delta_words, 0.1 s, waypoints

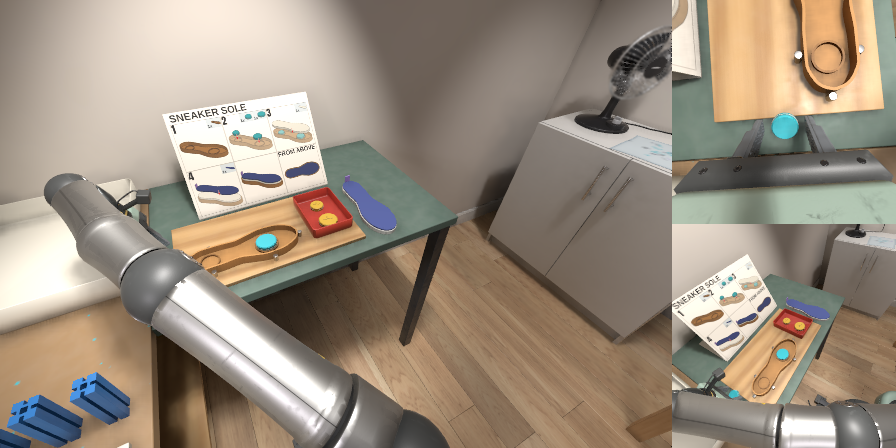R -427 537 506, 37 91 18, 44 0 -90, 56. Camera 572, 0 66 75, 100 0 0

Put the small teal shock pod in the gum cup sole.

R left 3 down 11 near 2 ccw 1
